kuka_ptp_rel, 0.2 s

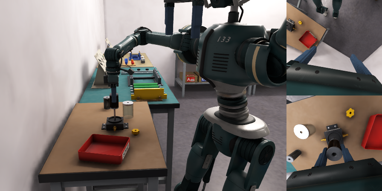R joints 104 71 -114 114 -91 78 -119, 400 -338 151, 0 -1 -100, 34 94 -1, 41. L joints 154 35 -120 95 -41 99 -130, 377 177 487, 0 0 -100, 0 100 0, 110. Torso joints 476. Base. Camera 744 728 527, -40 -86 -31, -91 42 0

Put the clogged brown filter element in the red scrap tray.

R: PTP_REL {A1 3.24, A2 -0.54, A3 3.43, A4 -0.09, A5 3.66, A6 5.51, A7 0.21}
R: GRIP(35.4)
L: PTP_REL {A1 -0.06, A2 0.02, A3 -0.03, A4 -0.06, A5 -0.04, A6 0.00, A7 -0.08}
